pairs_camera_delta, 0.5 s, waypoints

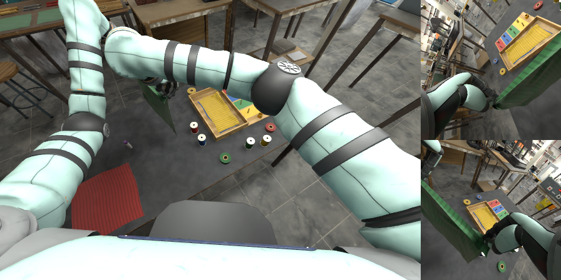R -143 -145 495, -23 48 84, 66 -56 50, 0, tips 12 37 102, 18 43 105, 3 45 103. L -282 -272 567, -24 48 84, -66 56 -51, 0, tips 11 -40 102, 19 -43 106, 2 -42 103. Base. Camera 657, 0 -51 -86

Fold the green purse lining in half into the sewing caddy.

R: position x=+0 y=+0 z=+0 rotation rx=-0.1 ry=+0.0 rz=+0.0 thumb thumb_x=+5 thumb_y=+26 thumb_z=-16 index index_x=-3 index_y=-23 index_z=-13 middle middle_x=+1 middle_y=-8 middle_z=-4 | L: position x=+0 y=+0 z=+0 thumb thumb_x=+7 thumb_y=-26 thumb_z=-17 index index_x=-4 index_y=+25 index_z=-14 middle middle_x=+2 middle_y=+7 middle_z=-4 | base forward=+13 left=-12 turn_left=-3.7
